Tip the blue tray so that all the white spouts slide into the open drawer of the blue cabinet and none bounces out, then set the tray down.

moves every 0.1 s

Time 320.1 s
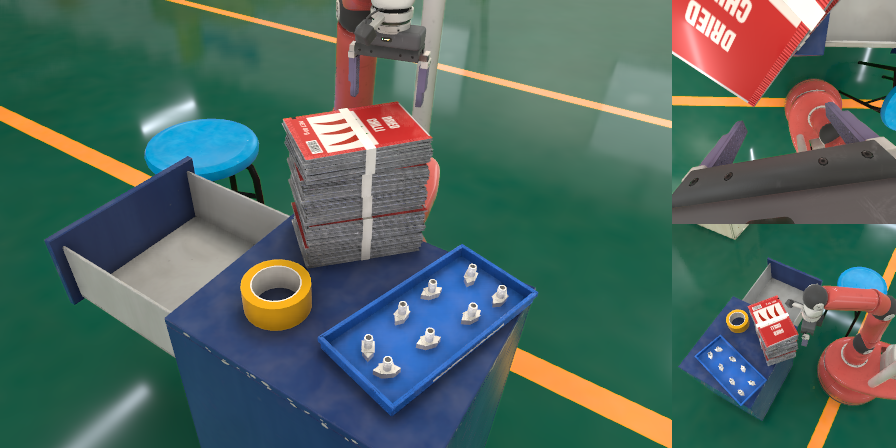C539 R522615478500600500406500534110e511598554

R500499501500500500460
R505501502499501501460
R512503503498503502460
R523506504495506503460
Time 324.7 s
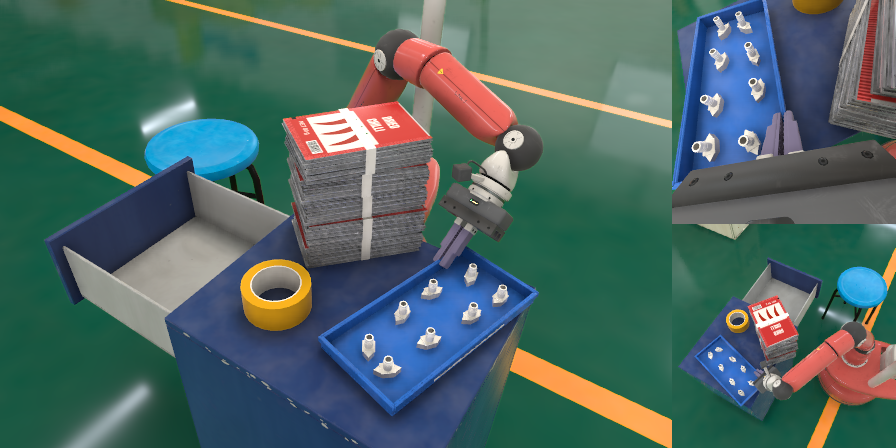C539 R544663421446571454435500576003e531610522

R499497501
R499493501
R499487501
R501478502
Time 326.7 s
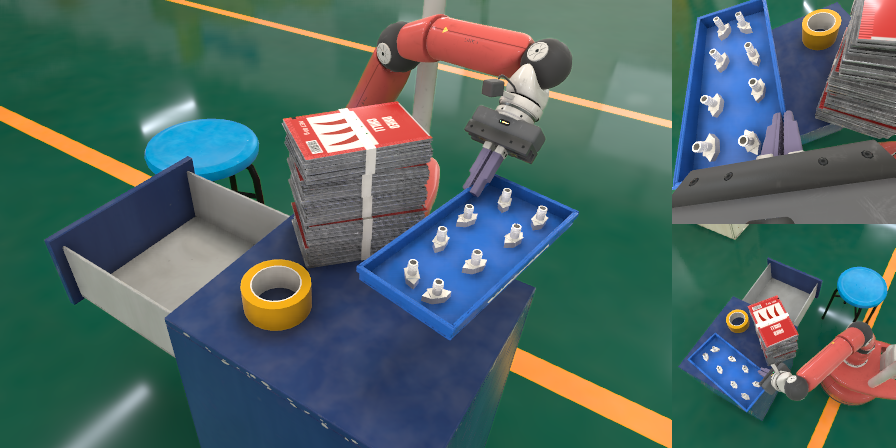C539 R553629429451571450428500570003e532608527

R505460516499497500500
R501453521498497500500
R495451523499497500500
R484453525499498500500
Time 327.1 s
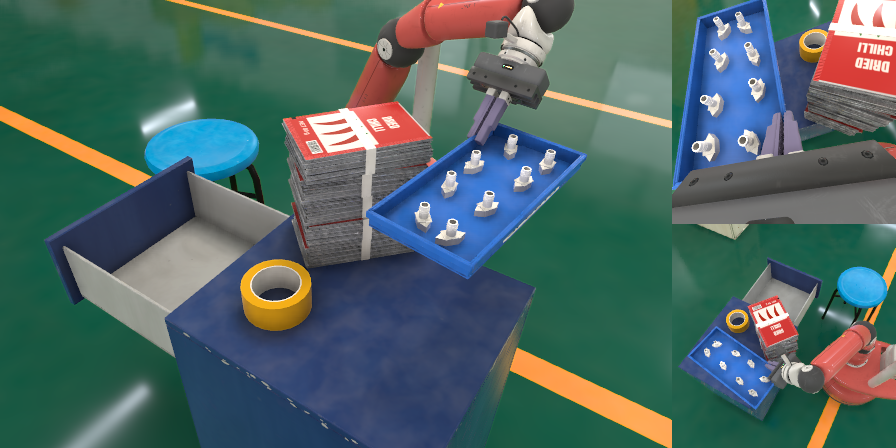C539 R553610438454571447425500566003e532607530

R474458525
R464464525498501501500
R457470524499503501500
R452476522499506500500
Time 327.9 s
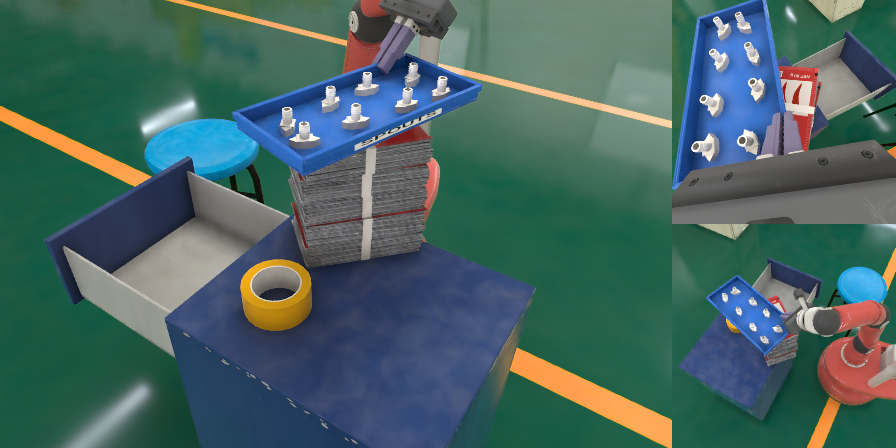C539 R513590455445571457438500579003e518600545

R444492516498513501500
R444495515499513501500
R444498515499513500500
R445502514499514500500
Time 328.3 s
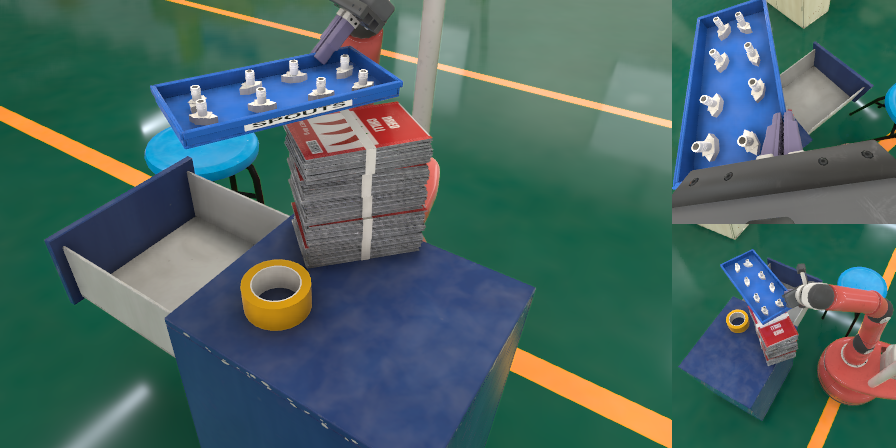C539 R488589462437571468455500589003e513599549

R445504515499514500500
R446509515499514500500
R447514516499514499500
R451521516500513498500
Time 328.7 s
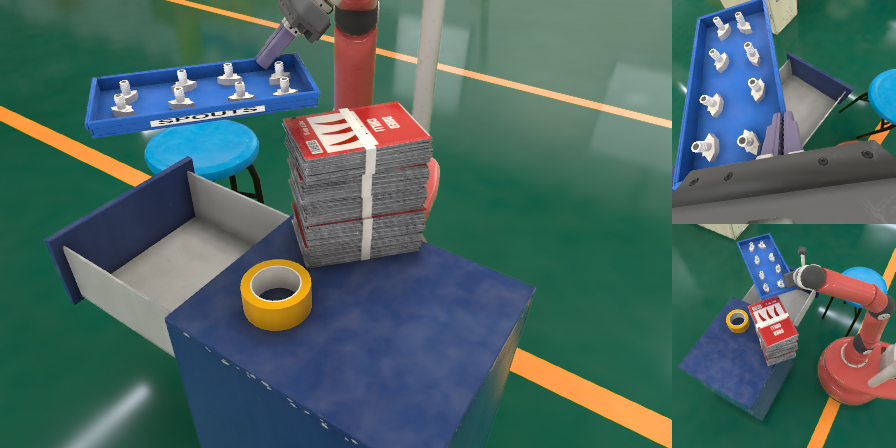C539 R465595468434573483475501597003e510598551

R456528515500513496500
R464537515500511495500
R473545514500510495500
R485550513500508494500
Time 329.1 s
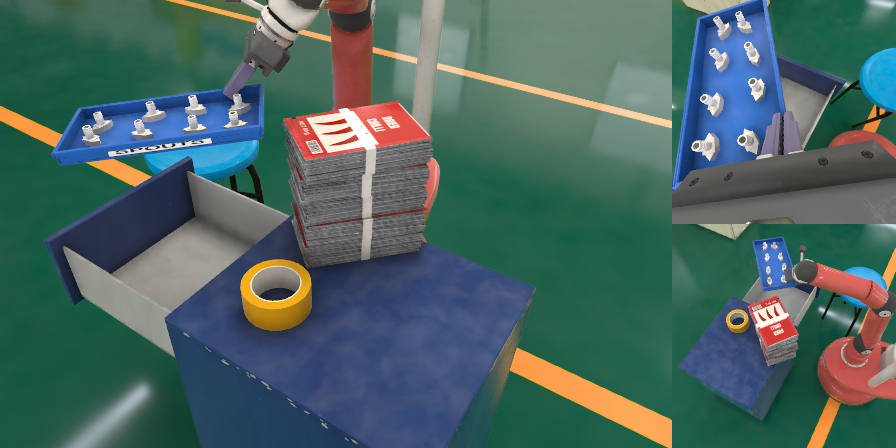C539 R451613474438578495492500600003e507598555

R494553512500506493500
R501554510500505492500
R507554508499505492500
R509555504499505490500
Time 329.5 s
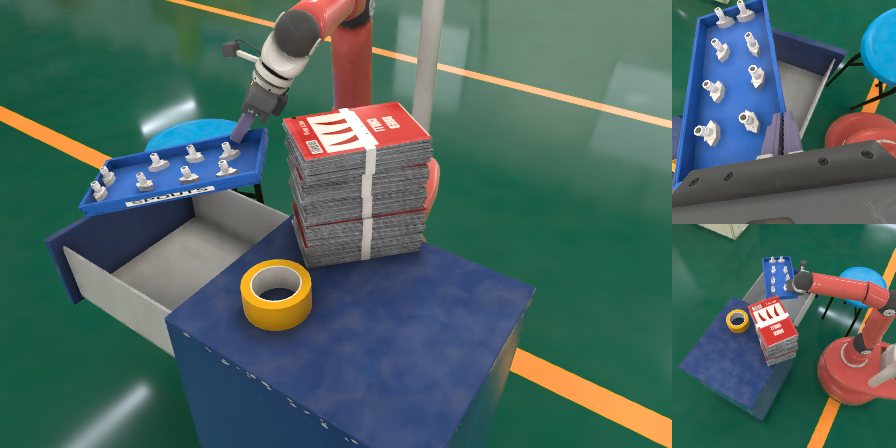C539 R452637477448586499500500600003e507597560

R509553503499504487500
R507544501499504485500
R506531501499504483500
R505513500498504482500
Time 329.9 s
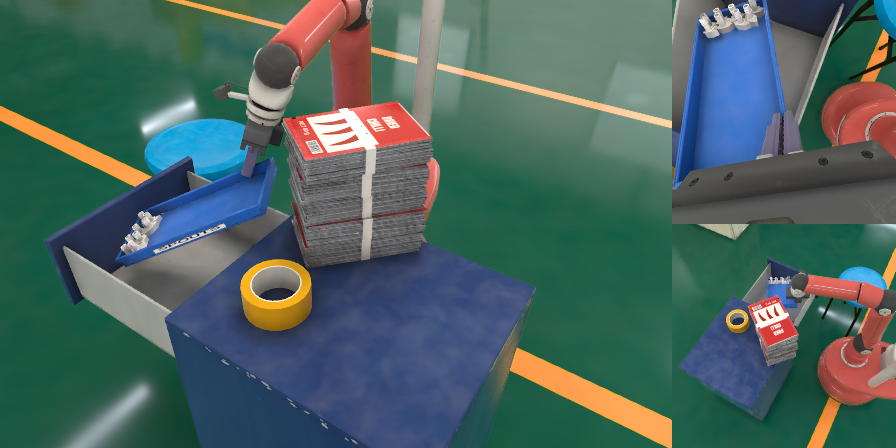C539 R455654477468595502505500600003e506598558

R505498499498504483500
R506486498497504483500
R506481498497505483500
R504477498497507484500
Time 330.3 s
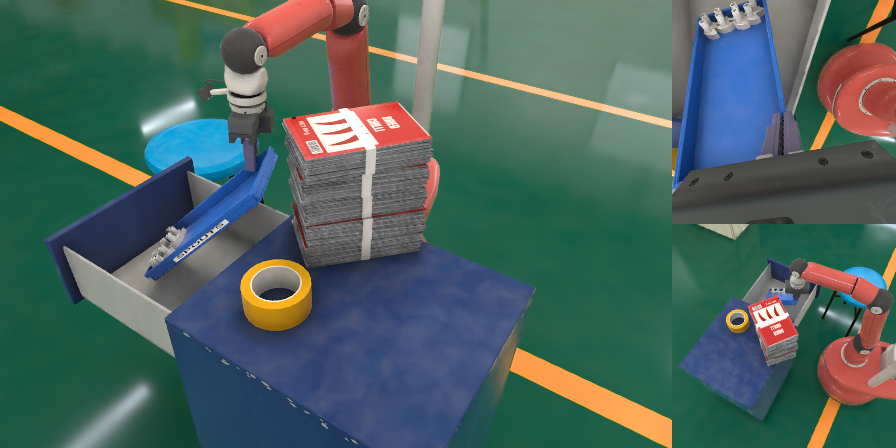C539 R458649476500600499513501599003e504598552

R503476497497508484500
R501477496496509484500
R500479495496510485500
R498481494496511486500
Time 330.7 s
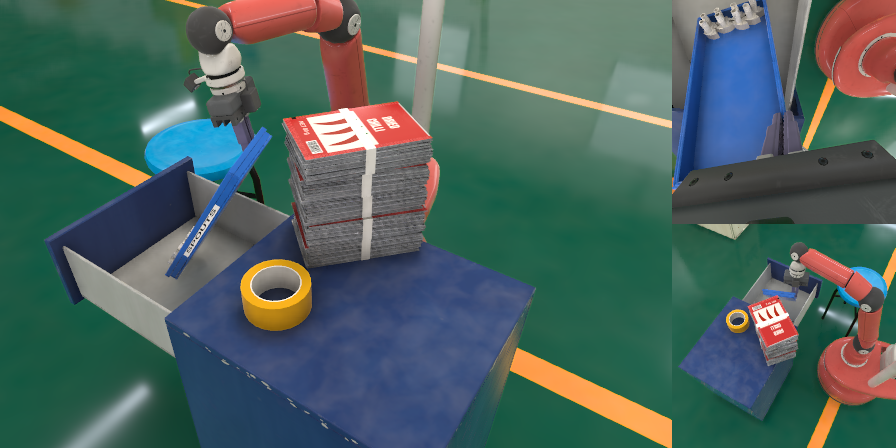C539 R459640474524597493527500596003e500600545

R497483493495511486500
R496486493494511486500
R495488493493511486500
R493490494493511486500
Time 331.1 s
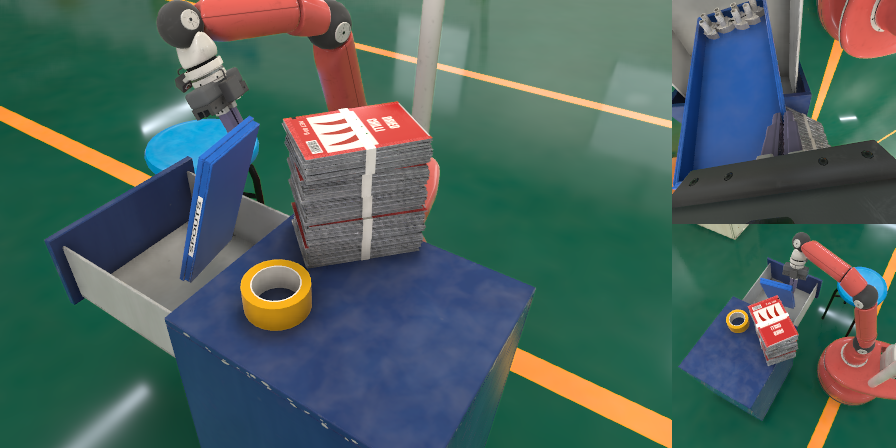C539 R457634471543588479543500590003e495602541

R491492495492510487500
R489494496491510487500
R487495497491509486500
R485497499491509486500
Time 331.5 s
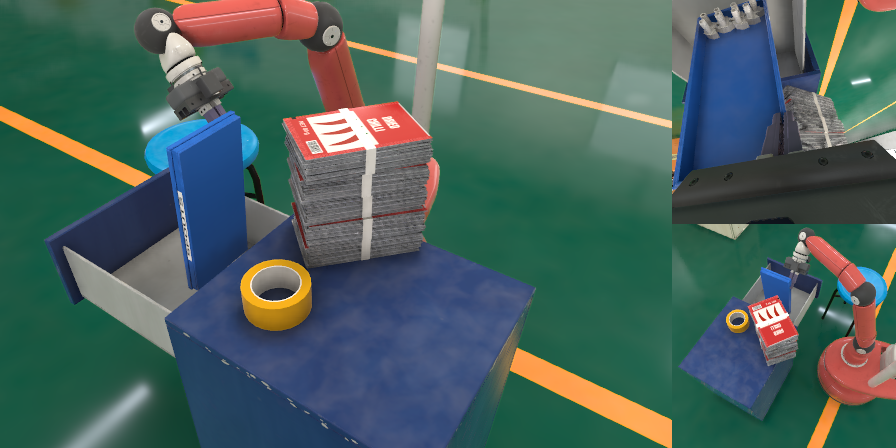C539 R452632469557573462555501583003e490603540

R484499501490508486500
R483501503489508486500
R481503504489507487500
R480505505489507487500
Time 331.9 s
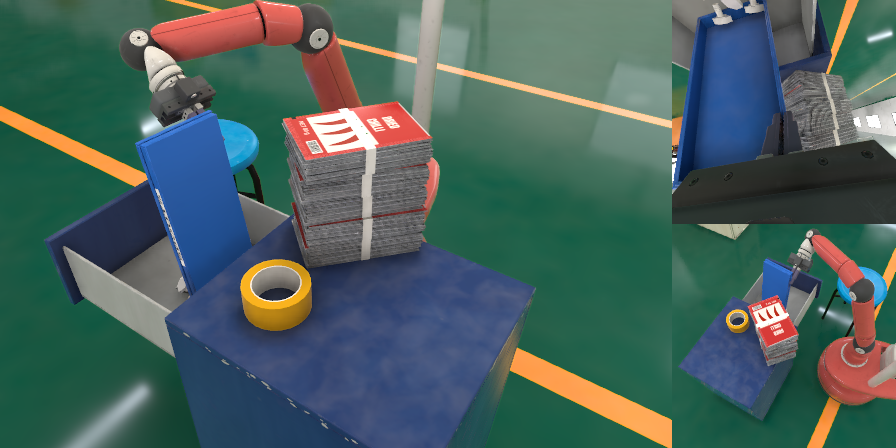C539 R444633470565553445565501576003e485604541

R479507506489507487500
R479507507489506488500
R481506506489505490500
R486505505492504492500
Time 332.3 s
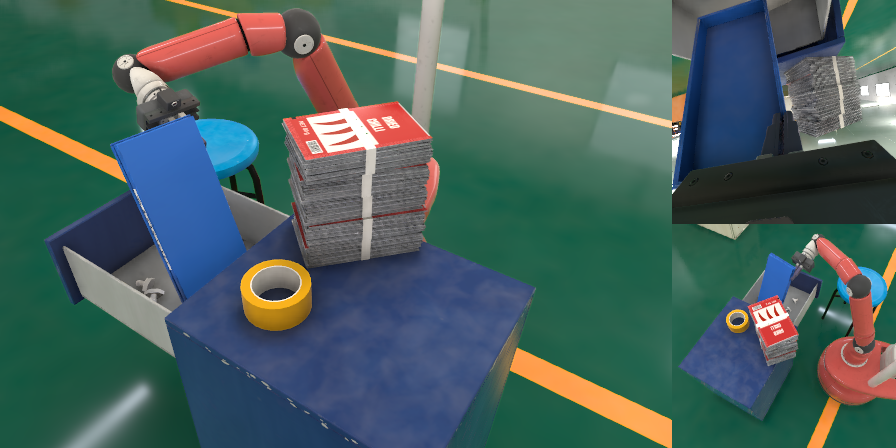C539 R435637472567531432571500570003e479606540

R491503504495503494500
R495501502497501497500
R499500501
R501499501499500500500
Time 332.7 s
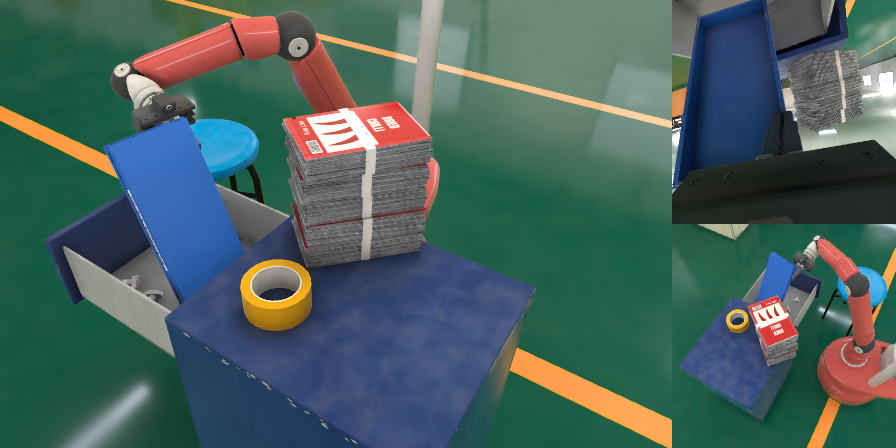C539 R433638473567526430572500569003e476607539

hold
R502498500499500501500
R506494499499500503500
R511489497499499506500
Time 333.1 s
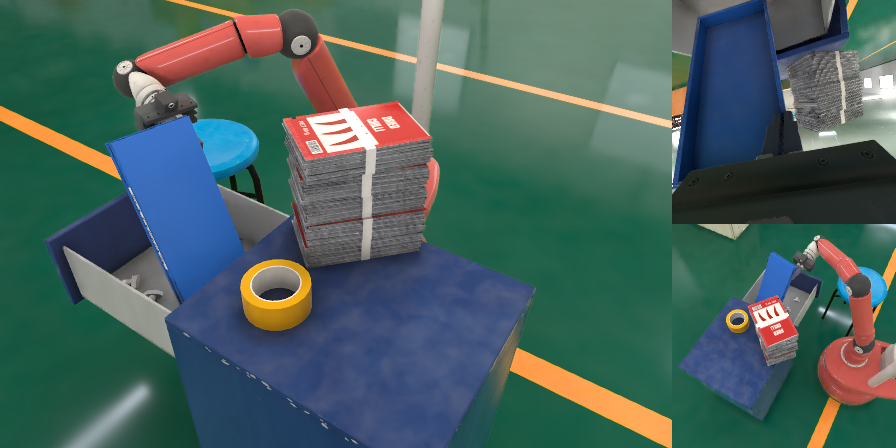C539 R434637472566527430572501569003e477607540

R517483495499499511500
R521478494499499514500
R525473492498499517500
R526471490498498518500
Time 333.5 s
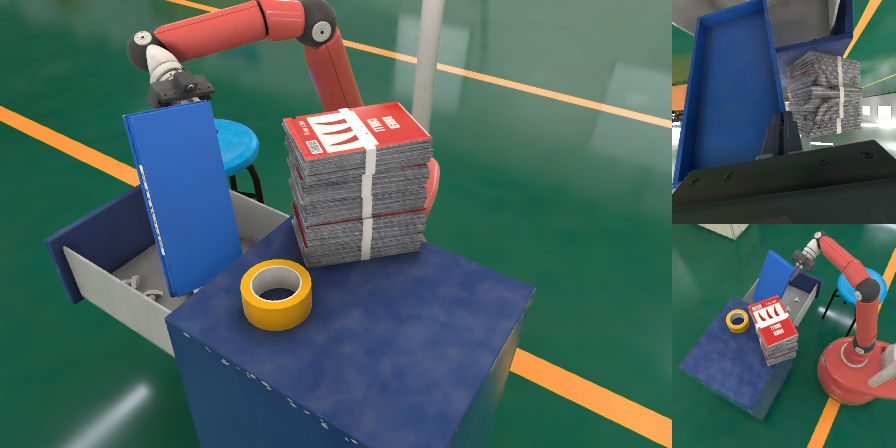C539 R444627469559542431569519570003e487602546

R526470488498498519500
R524471486497499519500
R524472485496499518500
R523473484497499518500
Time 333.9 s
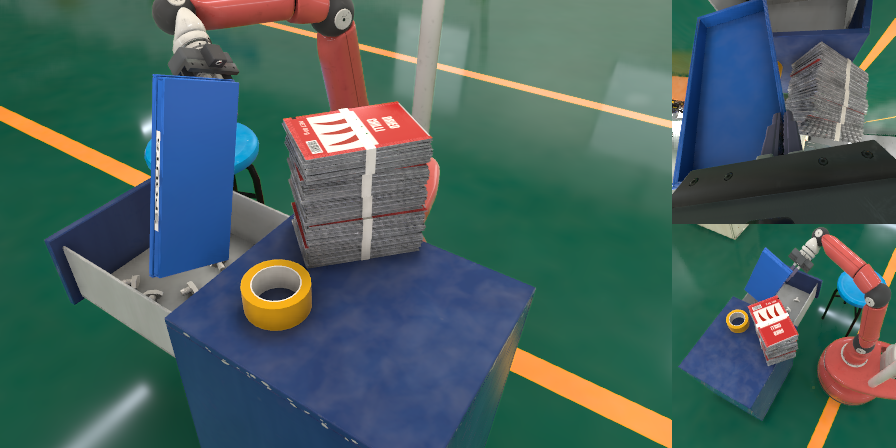C539 R454616463548554431561536571003e496599552

R523473483497498519500
R523473482496498519500
R524474482496498518500
R525475481496498518500
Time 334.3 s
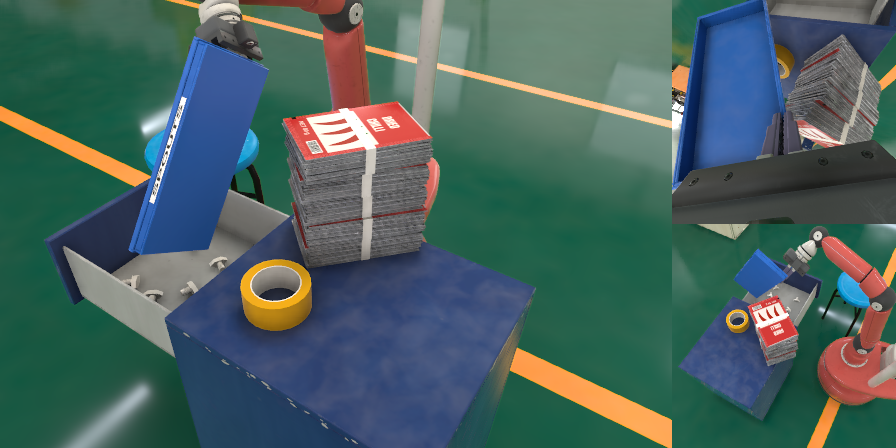C539 R465604454531564430544556570003e501598556

R526477481497498518500
R527478481497498519500
R529479481497498519500
R531481480497497518500
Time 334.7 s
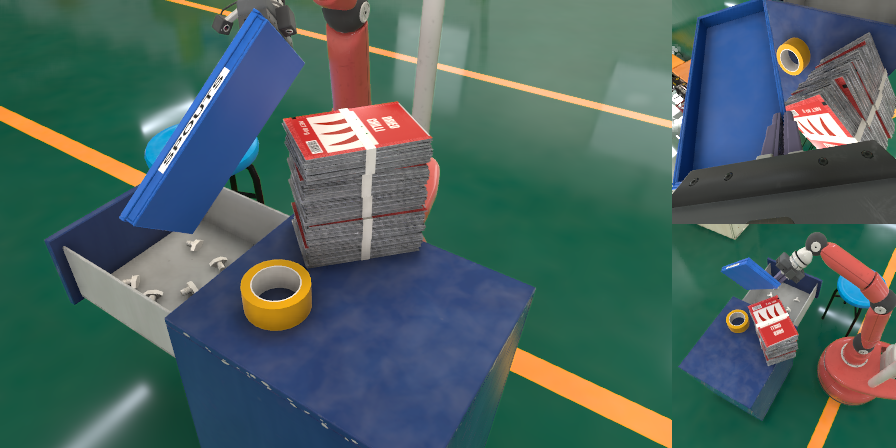C539 R476596447516568428527567569003e504598555

R533484480497496518500
R535486481498496519500
R538489482499496519500
R540492482499496518500
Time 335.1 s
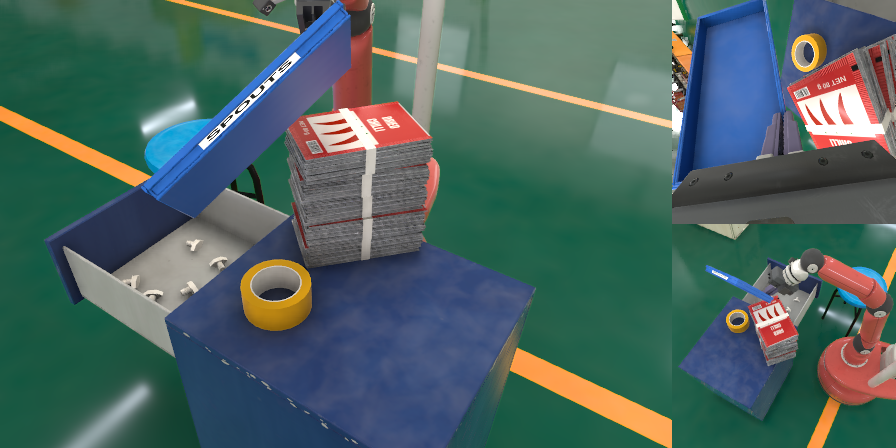C539 R494590437498569428500572569003e507598551

R543496482500495518500
R545501484501495518500
R546507485502495518500
R547511487503495517500
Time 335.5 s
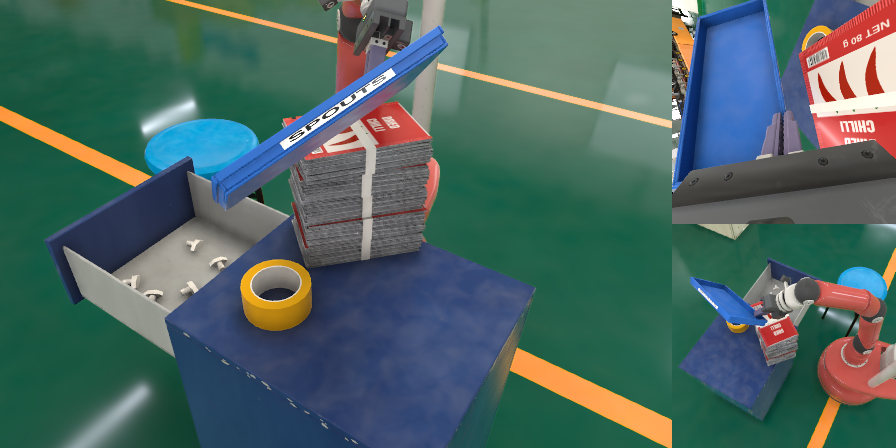C539 R514592429484569429476567570003e512600544

R547516488505495517500
R546520490506495516500
R544525491506495516500
R541529493507495516500
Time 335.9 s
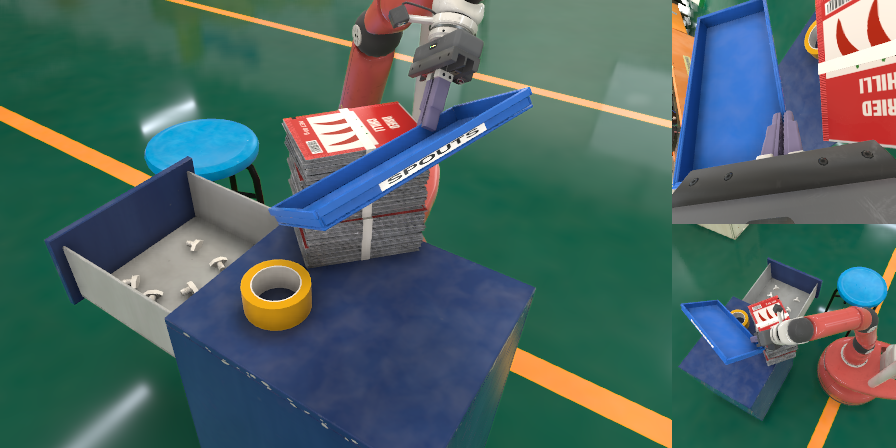C539 R534602425472570435456551574003e520603534

R536536494508495515500
R530541495509496515500
R521546497510496514500
R514550498510496514500
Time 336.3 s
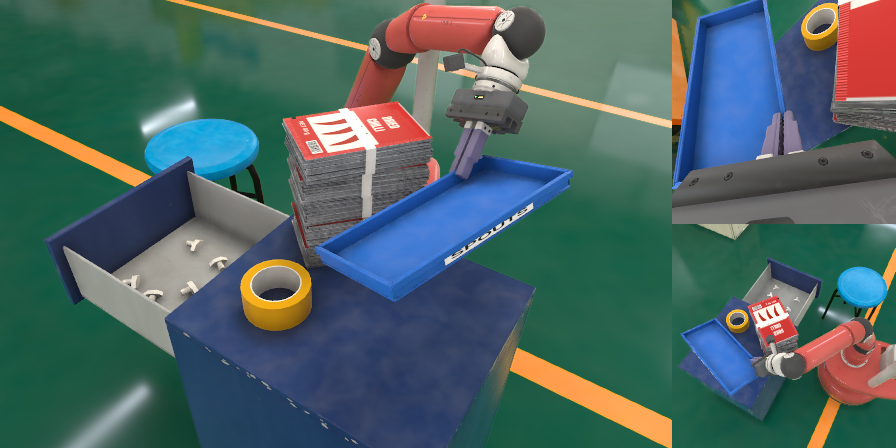C539 R546622422460572444442528577003e528607528

R505551499509497513500
R500552499508497512500
R495552499508498510500
R493551499507498509500
